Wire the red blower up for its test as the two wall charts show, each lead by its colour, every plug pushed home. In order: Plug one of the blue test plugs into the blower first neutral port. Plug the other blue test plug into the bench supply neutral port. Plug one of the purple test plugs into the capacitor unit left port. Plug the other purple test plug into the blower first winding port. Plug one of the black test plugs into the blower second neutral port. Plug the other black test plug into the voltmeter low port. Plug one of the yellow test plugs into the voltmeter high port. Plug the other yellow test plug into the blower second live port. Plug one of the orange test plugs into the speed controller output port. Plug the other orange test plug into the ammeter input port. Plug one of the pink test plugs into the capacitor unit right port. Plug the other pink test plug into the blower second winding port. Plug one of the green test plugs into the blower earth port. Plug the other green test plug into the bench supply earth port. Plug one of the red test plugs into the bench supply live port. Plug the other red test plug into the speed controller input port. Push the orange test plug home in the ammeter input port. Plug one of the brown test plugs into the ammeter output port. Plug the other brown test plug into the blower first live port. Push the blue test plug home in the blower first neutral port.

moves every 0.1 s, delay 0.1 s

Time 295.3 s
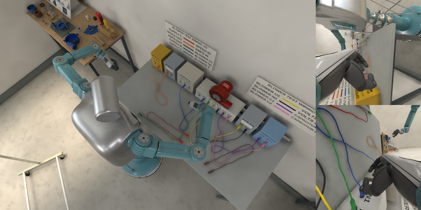C565 R535818391528583549409506542013t517527606i518567608m506543573e524766294 L388805479560577523464500593013t517473607i517433608m507456574e313741441

R440501500502477501500e499503501
R440501499502476501500
R440501499502476501500
R440501499502475502500
R441500499502475502500
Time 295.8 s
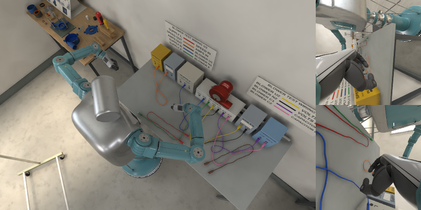C565 R503818390505581558400504503013t517527606i518567608m506543574e523769294 L388805479560577523464500593013t517473607i517433608m507456574e313741441

R441501499502475502500
R441501499502475502500e498510526
R441501499501476502500e497509530
R441500499501477502500
R441501498501478502500
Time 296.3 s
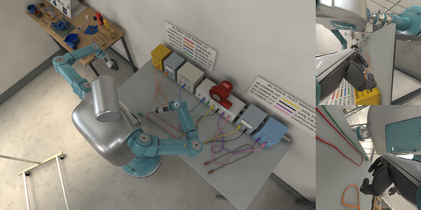C565 R471818388476579557409502459013t517527606i518567608m506543574e521774306 L388805479560577523464500593013t517473607i517433608m507456574e313741441

R441502498501479502500
R444505499501482501500
R449509499500485501500
R460515498500489501500
R470520498500492501500
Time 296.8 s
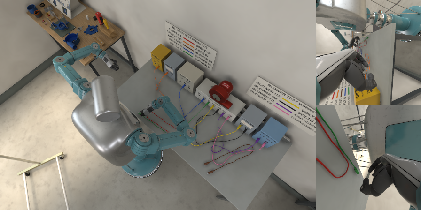C565 R440821386456577546428500430013t517527606i518567608m506543574e514782324 L388805479560577523464500593013t517473607i517433608m507456574e313741441

R479519499
R487515500501498500500e493506505
R494508499e498501502
R498503499500500500500
hold
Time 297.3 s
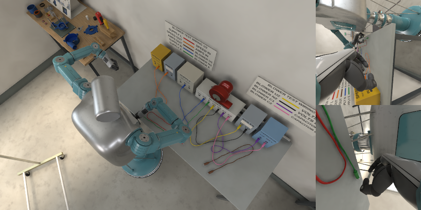C565 R430829385452577542434500425013t517527606i518567608m506543574e508787329 L388805479560577523464500593013t517473607i517433608m507456574e313741441

hold
hold
R500509501500499500500
R500517501
R500521500500499500500
R500520500
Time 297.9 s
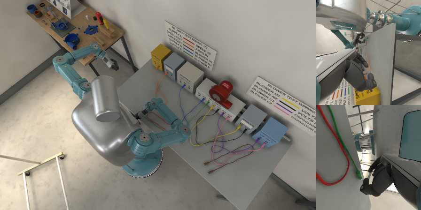C565 R430833385451577542435500424013t517527606i518567608m506543574e506789328 L388805479560577523464500593013t517473607i517433608m507456574e313741441

R500516500
R500511500
R500506500
hold
R500502500
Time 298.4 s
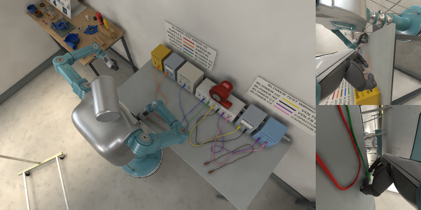C565 R430839385451577542435500424013t517527606i518567607m506543574e505791328 L388805479560577523464500593013t517473607i517433608m507456574e313741441

hold
Rt500500501
Rt500505501i500496501
hold
Rt501504500i500495500
Rt501502500i501495500
Ri501495500
Rt501501500i501495500
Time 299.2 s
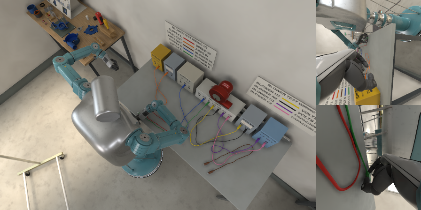C565 R429839385451577542435500424006t517532606i518563608m506543574e505791328 L388805479560577523464500593013t517473607i517433608m507456574e313741441

Rt501502500i501495500
Rt500503500i500495500
Rt501501500i499500500
Rt501505497i501495497m500500499
Rt502511494i502489494m500500497
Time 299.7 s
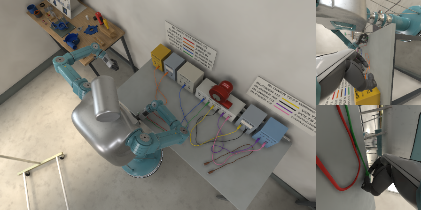C565 R429839385451577542435500424003t517533607i518559608m506543574e505791328 L388805479560577523464500593013t517473607i517433608m507456574e313741441

Rt502516491i503484491
R501496500t502515492m500500497
R501485500t502516491i503484491m500500497
R502472501500502501500t502515492i502485491m500500497
R505462502500507501500t502511495i501489494m500500497
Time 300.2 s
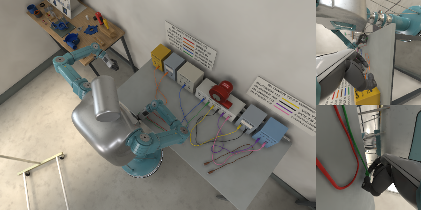C565 R430835385451577542435500424001t517534606i520558608m506544570e507789328 L388805479560577523464500593013t517473607i517433608m507456574e313741441

R518462505499513501500t501507497i500492496m500500497e518483489
R535471510498519501500t501508496m500500497e520482480
R547483515498523502500t501510494i501490494m500500497e518485473
R552493516498525502500t501509495i502492495m500500497
R551498516498525502500t501508496i502492496
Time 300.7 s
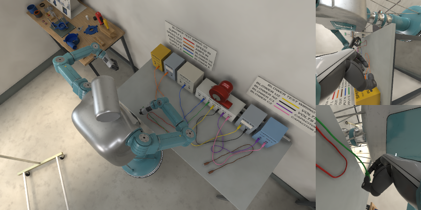C565 R445821391465577553415497448002t518534606i518558608m506544565e516781318 L388805479560577523464500593013t517473607i517433608m507456574e313741441

R549499515498526502500m500501498
R547499515498526503500
R547500514499527503500m500501499
R546500514499527502500
R546500514499526502500e504492485
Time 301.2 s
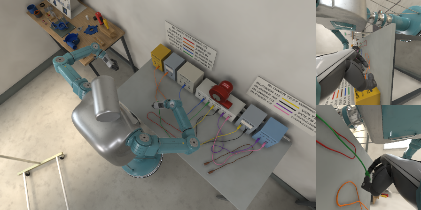C565 R469820399486578561401492488002t518534606i519558608m506545563e518779308 L388805479560577523464500593013t517473607i517433608m507456574e313741441

R546500514499526502500
R548499514500526502500
R550500515500526503500i501492495
R552502518501526503500t501510495i501490494
R550505521501524502500t501512494i501488493
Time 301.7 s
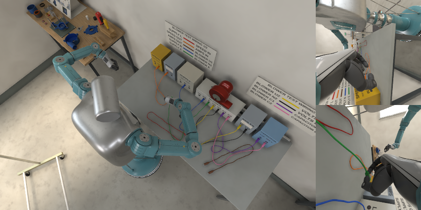C565 R498820408514579559409487539002t518534606i519558608m506545563e520777303 L388805479560577523464500593013t517473607i517433608m507456574e313741441

R545510524500521501500t501514493i502487492
R537514526500516501500t501516491i503486491e498504522
R529514525501511501500t502517489i504484489e497505524
R521511521501506500500
R516506517t502518489i504483489
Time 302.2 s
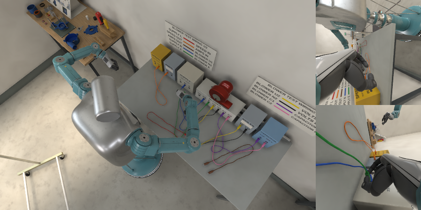C565 R518826421528580553425484564002t518534607i518558608m506545563e518779313 L388805479560577523464500593013t517473607i517433608m507456574e313741441

R510502511i504483489
R504501505t501515492i503486492
Rt500510495i502490495m500501499
Rt500509496i502491496
Ri502491495
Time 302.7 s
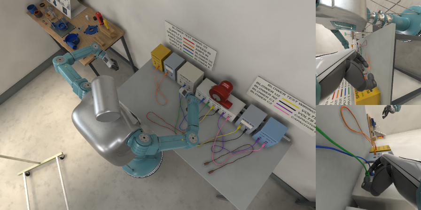C565 R522827425529579553425484565002t518534607i518558608m506545562e517780317 L388805479560577523464500593013t517473607i517433608m507456574e313741441

hold
hold
R502499500501500498500
R503499500503500496500
R504500502
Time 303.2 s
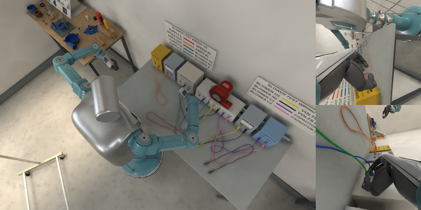C565 R522827425530579554425484565003t518534607i519558608m506546562e517780316 L388805479560577523464500593013t517473607i517433608m507456574e313741441

R504500504
R505499505
R505499505500499500500
R504499504t500510495m500499501
Rt501512494i502489494
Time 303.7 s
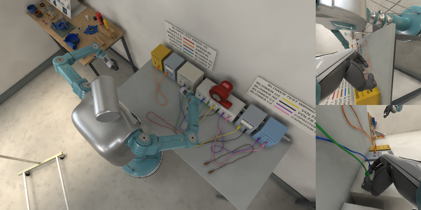C565 R524827427531577556424485564003t518534607i519558608m506546562e516780318 L388805479560577523464500593013t517473607i517433608m507456574e313741441

Rt501514493i502488493
R501500501t501515492i502486491
Rt501517491i500485490
Rt501518490i500484489
Rt502519489
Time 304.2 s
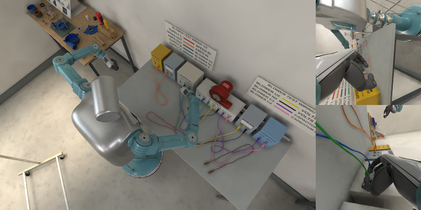C565 R525827427531577556424485563002t518534607i519558608m506545563e516780318 L388805479560577523464500593013t517473607i517433608m507456574e313741441

hold
hold
R506499503500499500500
R510498506500497499500
R512497508501498499500
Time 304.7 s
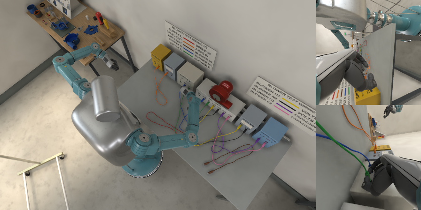C565 R525827427531577556424485563002t518534607i519558608m506545563e516780319 L388805479560577523464500593013t517473607i517433608m507456574e313741441

R513498509
R511499507
hold
hold
hold
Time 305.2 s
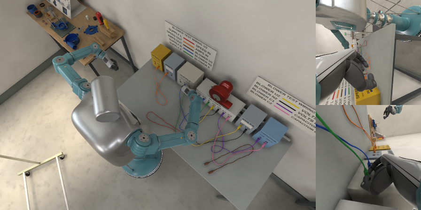C565 R527826429530577557422485561002t520534607i519558608m506545563e515780322 L387805479560577523464500593013t517473607i517433608m507456574e313741441

hold
R502500501500500500500t499509495i501491495
R499500498499501500500t500499500i500499500
R494501493499503500500i500501500
R488502488499505501500t500498500i500502500
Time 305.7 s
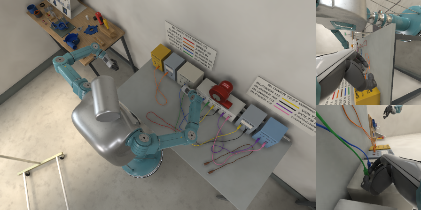C565 R527826430530577557423485561002t520534607i518558608m506545563e516780322 L388805480560577523464500593013t517473607i517433608m507456574e313741441

R486503486499506502500t500497501i500503500e506495482
R488502489499506501500t500496500i500503500
R493501494i500503499
R496500498500501501500t499499499i500503499m500499505
Rm500498507
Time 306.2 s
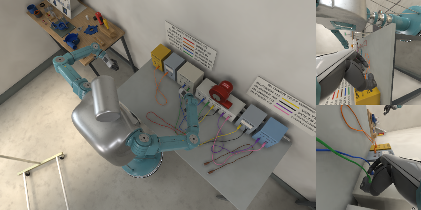C565 R522827424534578552429485568008t520530607i518562608m506545563e518778314 L388805479560577523464500593013t517473607i517433608m507456574e313741441

Rt498500500m500498508
Ri499500500m500500506
Rm500501505
hold
hold
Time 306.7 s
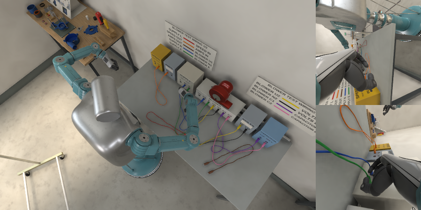C565 R522827424534578553429485569008t518530607i518564607m506543573e518778314 L388805479560577523464500593013t517473607i517433608m507456574e313741441

Rt500505500i501495501
hold
Ri501495500
Ri500496500
hold
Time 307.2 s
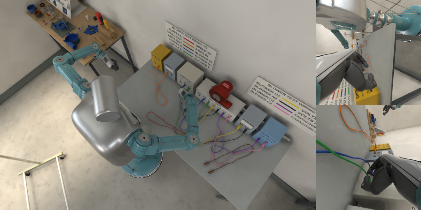C565 R522827424534578553429485569002t518535607i519559608m506544574e518778314 L388805479560577523464500593013t517473607i517433608m507456574e313741441

Rt500501500i500498500
Rt499498499i500499499
Rt500501498i501497498m500500499
R501501501t500501500i500500499m500500501
R502502502t500501500i500499500m499500500
R503501503t500503499i500497499m500500498
R505499503501500499500t500506497i501494497m500500497
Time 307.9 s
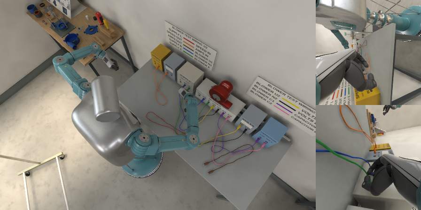C565 R522827424533578553429484569000t518536606i519556607m506544574e518779315 L388805479560577523464500593013t517473607i517433608m507456574e313741441

R506498503t500503498i501496498m500500497
R508497503t500503499m500500497
R509497505500500500500m500500497
R510498506i500496499m500500497
R511498506m500500497
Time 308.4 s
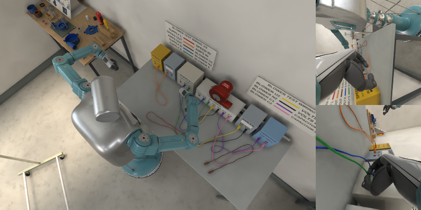C565 R523827425533578553428484568000t519536605i519555607m506544570e518779316 L387805479560577523464500593013t517473607i517433608m507456574e313741441

hold
Rm500500497
Rm500500497
hold
R508498503m500500498 L502501499
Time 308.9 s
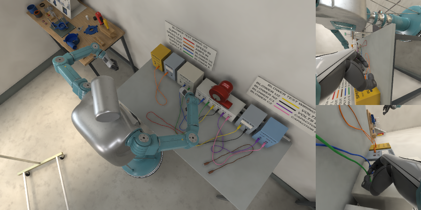C565 R523827426533578553428484568000t519536606i519555607m506544565e517779317 L387805479560577523464500593013t517473607i517433608m507456574e313741441

R504499501t499500500i500499500m500500501 L507501491500502500500
R499500499500500500500t498495500i499506501m500500505 L513502481500504500500
R498501499t498494500i498511501m500498507 L521503471500507500500
Rt499492501i499511501m500500508 L526503463500510500500
L531504456500513500500
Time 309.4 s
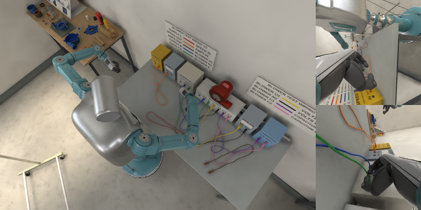C565 R523827426533578553428484568004t518533605i518560607m506543568e518779316 L393805472561577520469500595013t517473607i517433608m507456574e313741441

R499499499i500502500m500501504 L534505452500516500500
R498493495 L535505450500518500500
R495487490 L535505450499520500500
R494481481 L535505450499521500500
R495479472500499499500 L535505450500522500500
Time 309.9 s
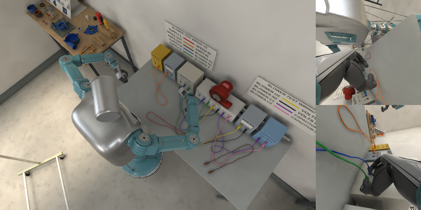C565 R522824423533578553428484568013t518527607i518567608m506543574e519778313 L411808447564577501498500600013t517473607i517433608m507456574e320748447

R502481460500497499500 L535505450500522500500e545523519
R508486450499495499500 L535504450500522500500
R512489445498493498500 L535504450500523500500
R513491443498492498500 L535505450500523500500
R514492442499491498500 L536505450500523500500
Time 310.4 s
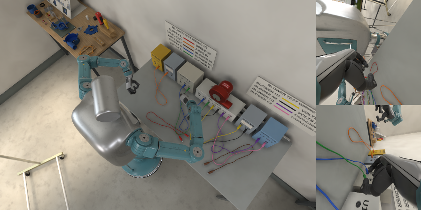C565 R524816402532578554424487563013t518527607i518567608m506543574e522770292 L431810420559577476538500593013t517473607i517433608m507456574e345761457

R515492442499491497500 L536505449500522500500e570517497
R515492442499490497500 L536505449500521500500e572513490
R514491442499490497500 L535505449500521500500e572511482
R515491442499490497500 L535505449500519500500e570510475
R515492443499490496500 L535505450500517499500e566507468
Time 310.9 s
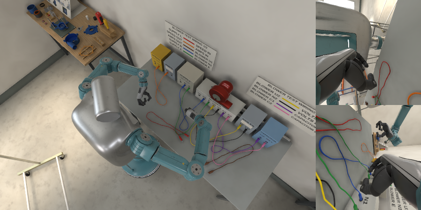C565 R532811369527577558413494549013t518527607i518567608m506543574e517756266 L452814391543577452574501567013t517473607i517433608m507456574e390771452

R515492443499490497500 L533504453500515499500e558504465
R514491443499491497500 L530503458500512499500e549501465
R513492448500493498500 L524503465500508500500
R511493454500495498500 L518503473500505500500
R510495462500496498500 L510502485500503500500
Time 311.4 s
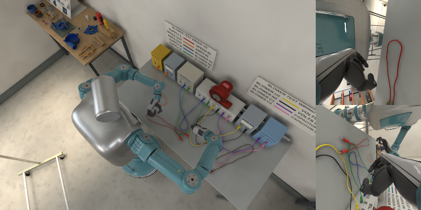C565 R540806341522576561406499535013t518527607i518567608m506543574e511741255 L467816369531577444587501549013t517473607i517433608m507456574e414773436

R508496470499497499500 L504500495
R504498483
hold
R500500500500500500500
hold
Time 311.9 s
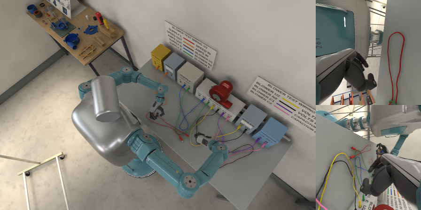C565 R543805330521577561405500532013t518527607i518567608m506543574e509738254 L469816367530577443588501548013t517473607i517433608m507456574e416773434

hold
B500496500
B500486500
B500472500
B501459500
B501449500
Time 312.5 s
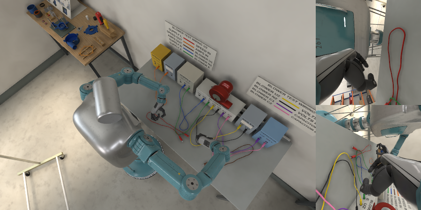C565 R547804327521577561405501532013t518527607i518567608m506543574e514738250 L473816363530576443588500548013t517473607i517433608m507456574e420773430

B500443500
B500442500
B501444500
B501449500
B500458500
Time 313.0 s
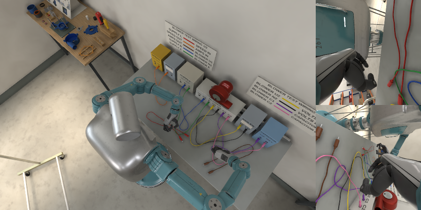C565 R570805305521576561405500532013t518527607i518567608m506543574e536738229 L496816342530577443588501548013t517473607i517433608m507456574e442773410

B500470499
B500485499
hold
hold
hold
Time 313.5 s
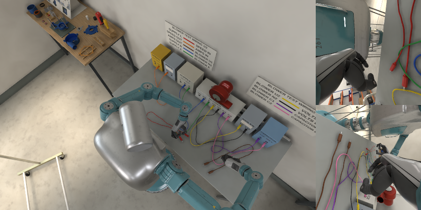C565 R580805295521576561405500532013t518527607i518567608m506543574e546738219 L506816332530577443588501547013t517473607i517433608m507456574e453773400

hold
hold
hold
hold
L500510500
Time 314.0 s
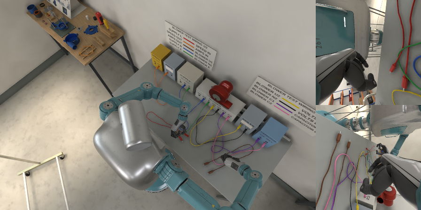C565 R579805296521577561405500532013t518527607i518567608m506543574e546738219 L506816333530577443588501547013t517473607i517433608m507456574e452773400

L501520500
L500524500
L500522500
L500519500
L500514500
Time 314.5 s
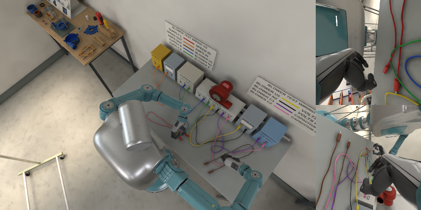C565 R580805296521577561405500532013t518527607i518567608m506543574e546738219 L506826333530577443588501547013t517473607i517433608m507456574e452778397

L500508500
hold
hold
hold
hold
L501508500500500499500
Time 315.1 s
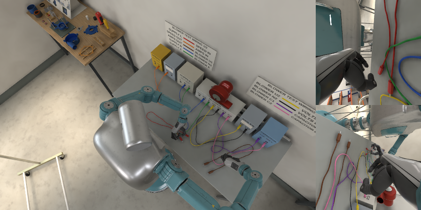C565 R580805296521577561405500532013t518527607i518567608m506543574e546738219 L506829332530577443588501547013t517473607i517433608m507456574e452779397

L502517499500501499500
L501522499e503505492
L501521500500501500500
L501516500
L500512500
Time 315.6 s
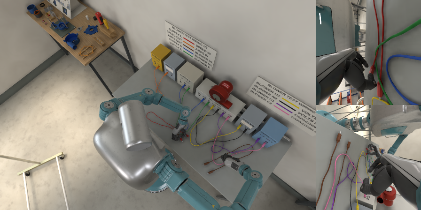C565 R580805296521577561405500532013t518527607i518567608m506543574e546738219 L506837332530576443589500546013t517473607i517433608m507456574e453781394

Lt500500499
L500502500
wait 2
Lt501495501i501504501
hold
Li501505500
